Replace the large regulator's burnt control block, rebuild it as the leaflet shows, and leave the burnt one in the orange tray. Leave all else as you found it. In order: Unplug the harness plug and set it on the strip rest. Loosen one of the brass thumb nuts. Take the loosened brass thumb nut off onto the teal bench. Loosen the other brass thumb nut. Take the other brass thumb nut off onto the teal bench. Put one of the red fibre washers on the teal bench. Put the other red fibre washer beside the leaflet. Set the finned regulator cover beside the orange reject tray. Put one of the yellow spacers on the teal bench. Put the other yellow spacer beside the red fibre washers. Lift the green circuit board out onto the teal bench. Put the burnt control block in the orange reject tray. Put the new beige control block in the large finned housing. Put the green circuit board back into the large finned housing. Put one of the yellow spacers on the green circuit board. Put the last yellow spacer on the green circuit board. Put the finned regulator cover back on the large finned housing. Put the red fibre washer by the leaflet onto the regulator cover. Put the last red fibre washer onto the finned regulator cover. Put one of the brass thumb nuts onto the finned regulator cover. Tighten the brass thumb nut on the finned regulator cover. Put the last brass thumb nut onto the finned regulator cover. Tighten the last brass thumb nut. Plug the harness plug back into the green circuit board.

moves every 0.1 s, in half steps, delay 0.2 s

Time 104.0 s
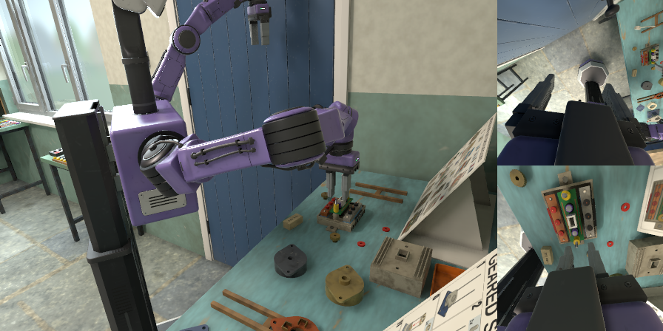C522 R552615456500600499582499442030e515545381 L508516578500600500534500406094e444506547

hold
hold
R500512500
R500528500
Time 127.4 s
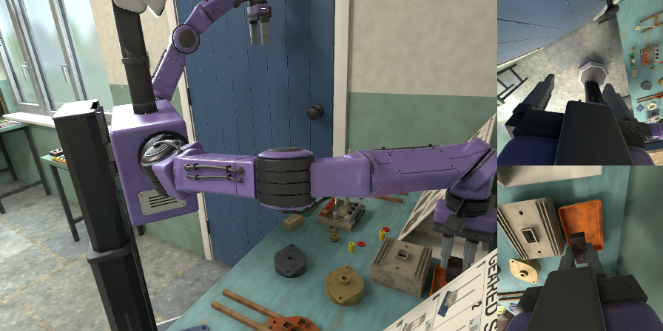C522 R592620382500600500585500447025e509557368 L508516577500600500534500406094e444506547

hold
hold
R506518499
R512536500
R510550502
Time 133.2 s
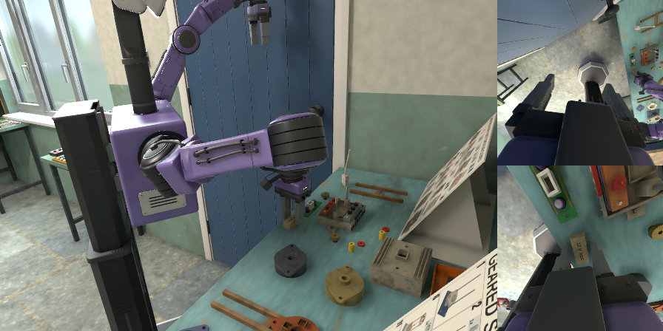C522 R521634461500600500567500426040e516548383 L508516578500600500534500406094e444506547

hold
hold
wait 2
R500476500
R500448500
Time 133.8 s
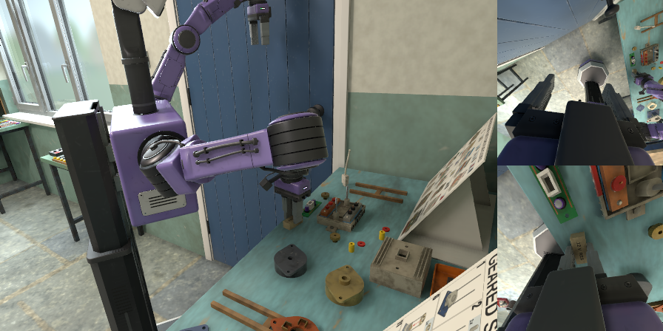C522 R521634461500600500567500426026e516548383 L508516578500600500534500406094e444506547

R500416500e481468481
R500400500e478464484
R508396501e478462486
R522406503500498500500e483466495
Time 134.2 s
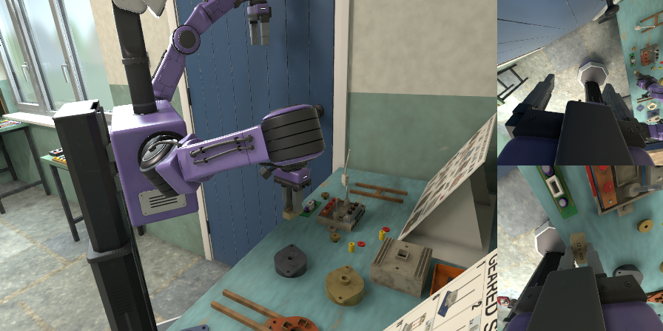C522 R521623461500600500567500426026e514544381 L508516578500600500534500406094e444506547

R549434508500492500500e495482507
R577464512500486500500e509498520
R599488514500482500500e519510531
R611498515500480500500e525516536
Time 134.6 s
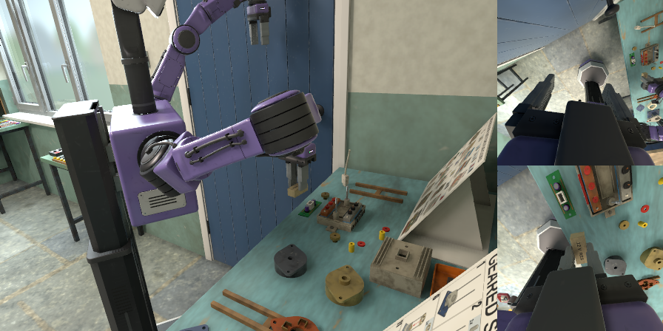C522 R527607462500600500569500428026e511539380 L508516578500600500534500406094e444506547

R613504516500478500500e528520543
R607508515500476498500e527524545
R583518511500484498500
R558526507
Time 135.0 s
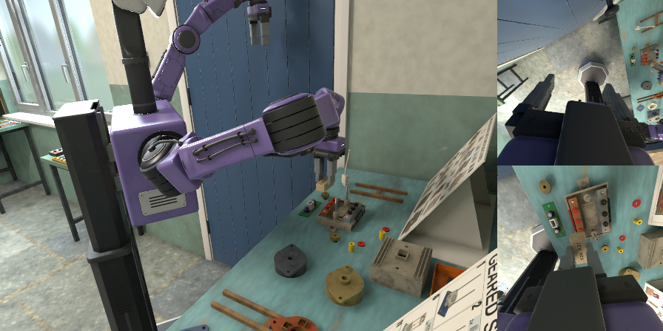C522 R548607464499600500579501438026e515541386 L508516578500600500534500406094e444506547

R530522503
hold
hold
hold
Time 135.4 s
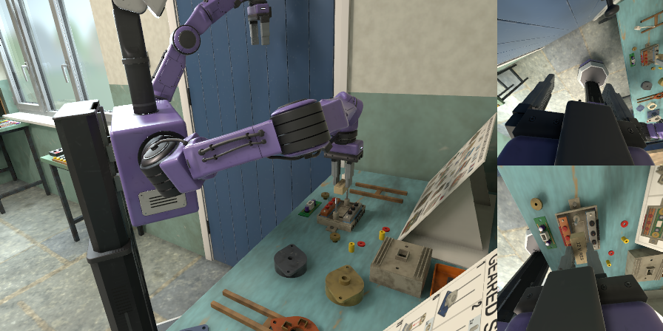C522 R558611466499600500582501442026e518545392 L508516578500600500534500406094e444506547

hold
R500518500
R500538500
R498556500
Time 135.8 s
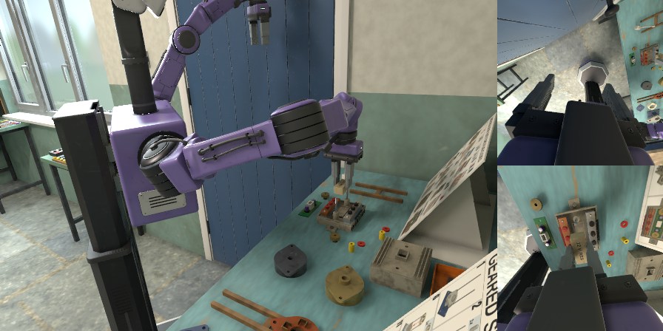C522 R558611466500600500582500442026e519545392 L508516578500600500534500406094e444506547

R498558500500498500500e510528504
R498556500e508530499
R500548500
R500530500
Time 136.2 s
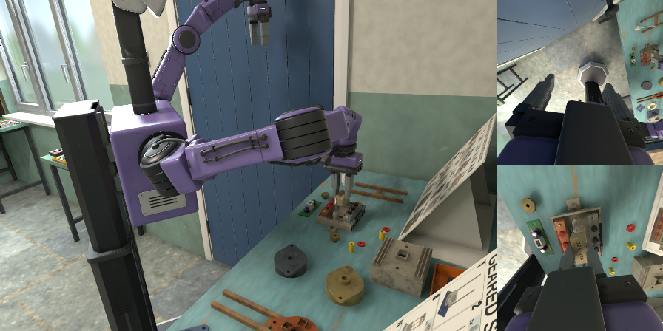C522 R558621466500600500582500443026e520548393 L508516578500600500534500406094e444506547

hold
hold
hold
hold
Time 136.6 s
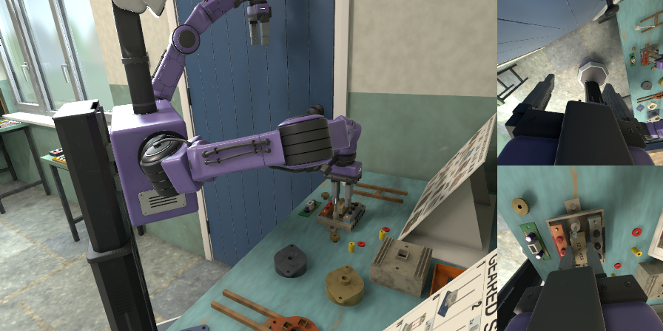C522 R558627466500600500582500443026e521552393 L508516578500600500534500406094e444506547

R500500500
R500504500500502500500
R500508500
R500508500
R500506500
R500504500
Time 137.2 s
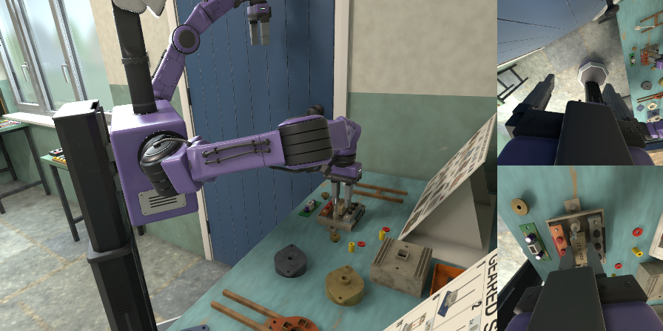C522 R558627466500600500582500442026e521552393 L508516578500600500534500406094e444506547

R498506500
R498506500
hold
R500502500
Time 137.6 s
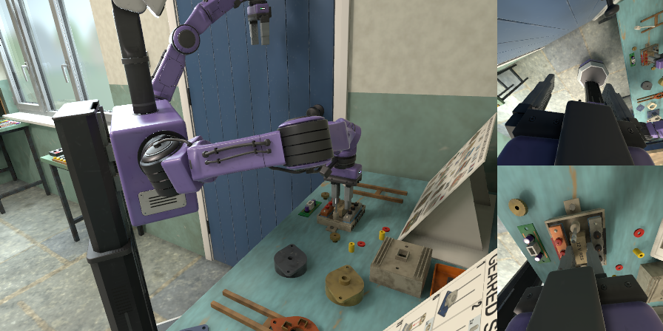C522 R558629466500600500582500442026e521552393 L508516578500600500534500406094e444506547

hold
hold
R500500500500500500504
hold
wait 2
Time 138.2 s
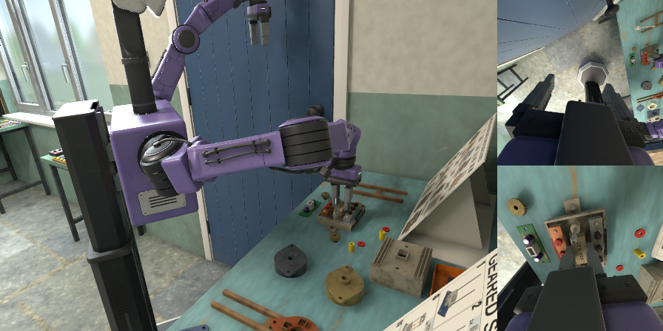C522 R558629466500600500582500442030e521552393 L508516578500600500534500406094e444506547

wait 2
R500474500
R500446500
R498414502e489466492
R491404507e488462498
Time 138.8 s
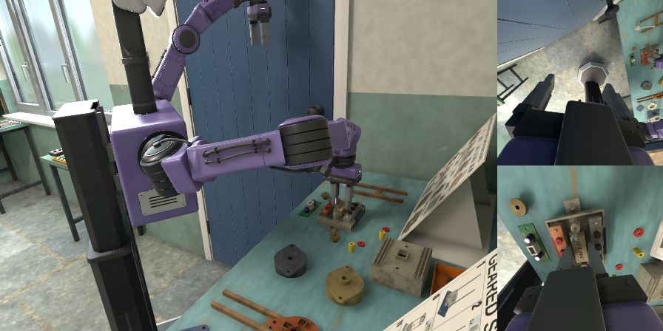C522 R558626466500600500582500442030e521552393 L508516578500600500534500406094e444506547

R470420524e491464507
R449448543e495468519
R428476562e499474532
R418496568e502480541
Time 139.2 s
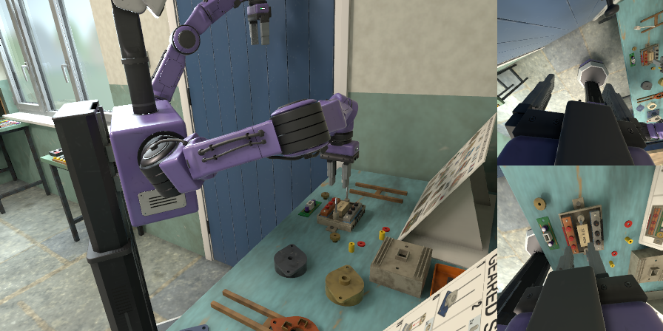C522 R554611468500600500582500442030e519545393 L508516577500600500534500406094e444506547

R426526561
R445552544
R468576523
R489584508e516538515
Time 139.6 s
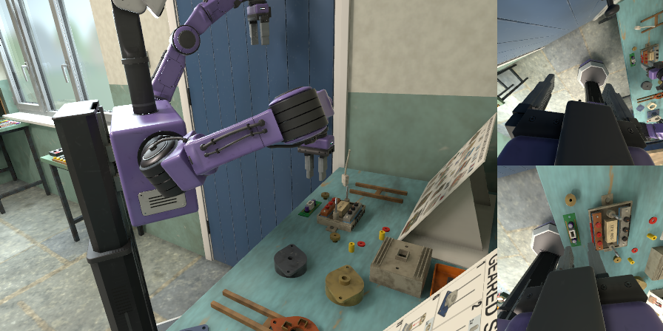C522 R540612480500600500582499442030e519541400 L508516578500600500535500406094e444506547

R498576502e515542508
R500558500
R500532500
hold
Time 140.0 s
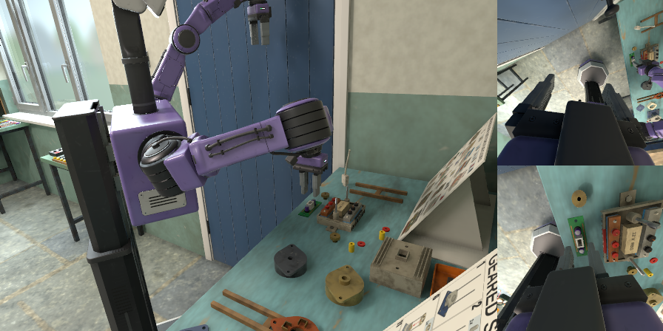C522 R538626482500600500582500442030e521547403 L508516577500600500534500406094e444506547

hold
hold
hold
R500514500
R498530500
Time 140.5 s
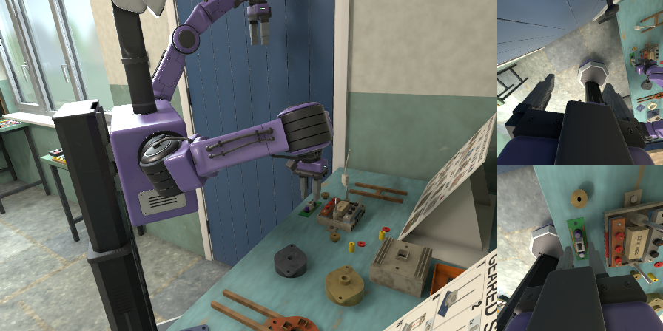C522 R538629482500600500582500442030e522549404 L508516578500600500534500406094e444506547

R498538500
R498536500
R500522500
hold
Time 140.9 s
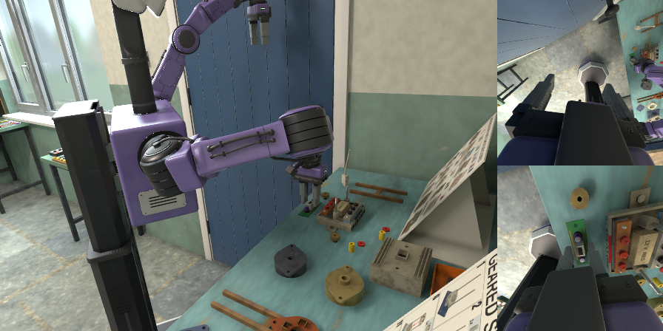C522 R537634482500600500582500442030e523550404 L508516578500600500534500406094e444506547

hold
hold
R500500500500500500470
hold
hold
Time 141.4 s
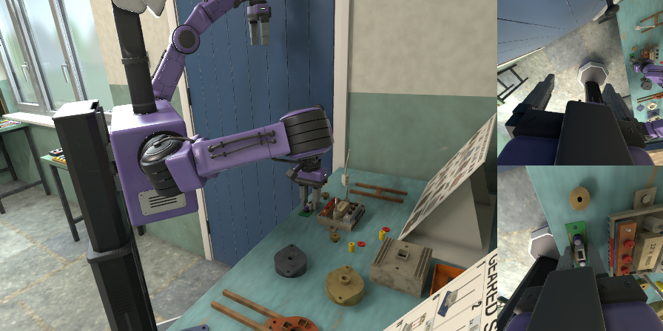C522 R537636482500600500582500442030e523552405 L508516578500600500534500406094e444506547

hold
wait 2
R498476500
R498450500e494478489
R500420500e490466488
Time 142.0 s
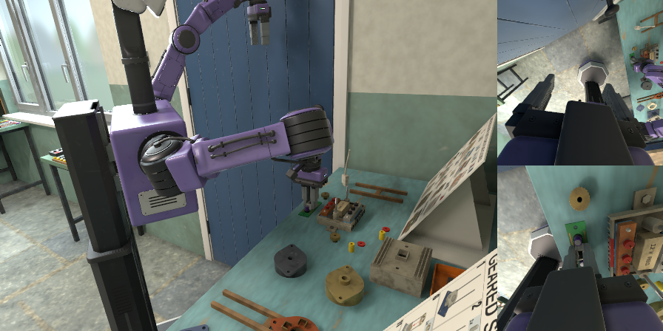C522 R537636482500600500582500442016e523552405 L508516578500600500534500406094e444506547

R500404498e488462488
R509404491
R523418481
R546448463
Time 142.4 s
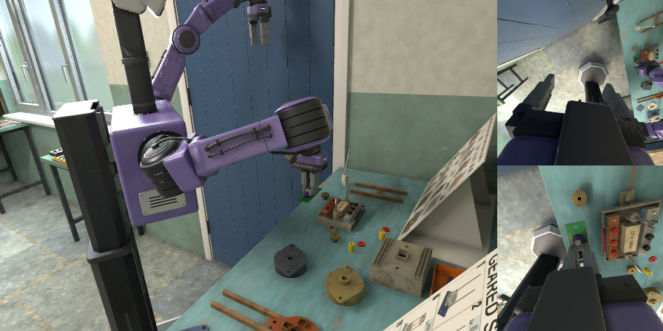C522 R537621482500600500582500442016e521546403 L508516578500600500534500406094e444506547

R567474448e495504467
R579492437e498518463
R577500437e499520467
R558504450e499516478
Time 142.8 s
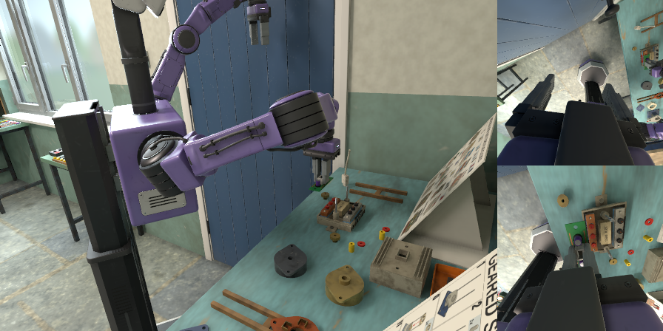C522 R547612475500600500582500442016e519542397 L508516578500600500534500406094e444506547

R539506468
R519506485
hold
hold
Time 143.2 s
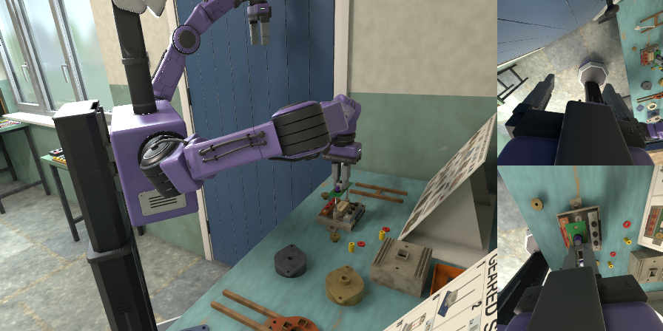C522 R558613466500600500582500442016e519546392 L508516577500600500534500406094e444506547

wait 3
R500504500500498500500
R500508500
R500512500
R500512500
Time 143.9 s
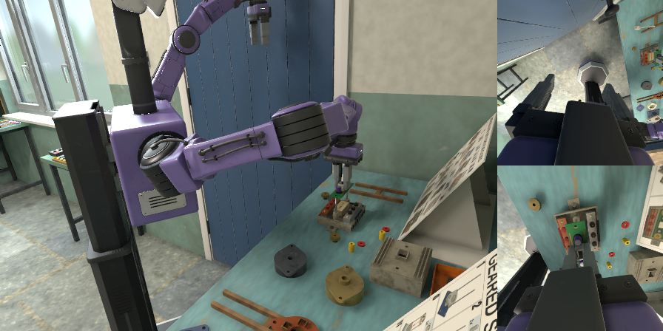C522 R558613466500600500582500443016e519546392 L508516578500600500534500406094e444506547

R500512500
R500512500
R500512500
R500512500
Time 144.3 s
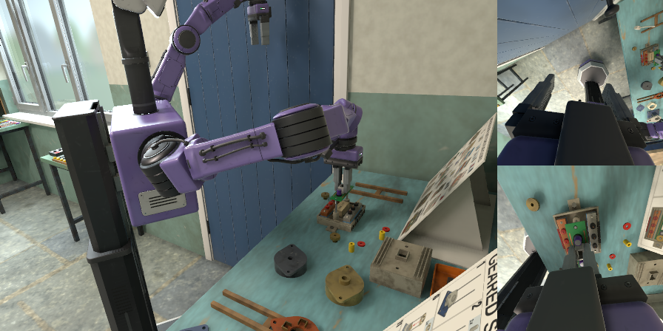C522 R558616466500600500582500443016e519547392 L508516578500600500534500406094e444506547

R500512500
R500512500
R500512500
R498512500
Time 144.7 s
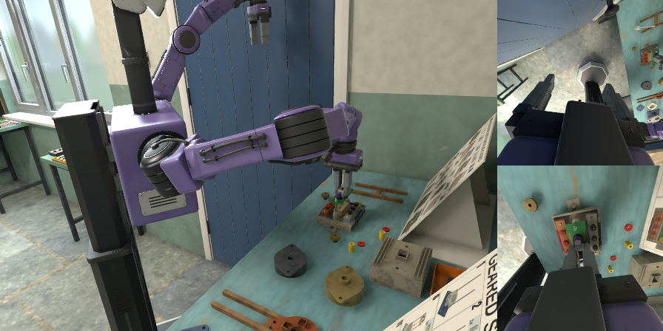C522 R558618466500600500582500443016e520548393 L508516578500600500534500406094e444506547

R500512500
R500512500
R500512500
R500512500
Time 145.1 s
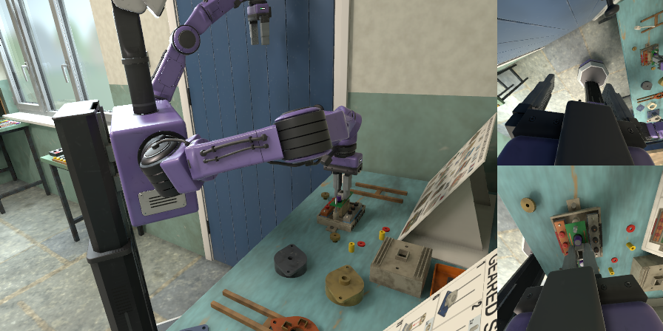C522 R558620466500600500582500443016e520548393 L508516578500600500534500406094e444506547

R500512500
R500512500
R498512500
R498512500
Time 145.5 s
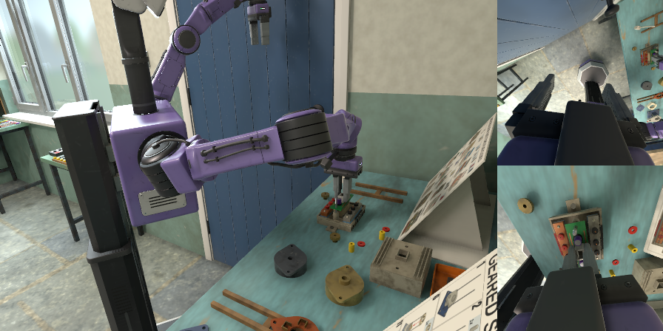C522 R558623466500600500582500443016e520549393 L508516578500600500534500406094e444506547

R500512500e502512498
R500508500
hold
hold
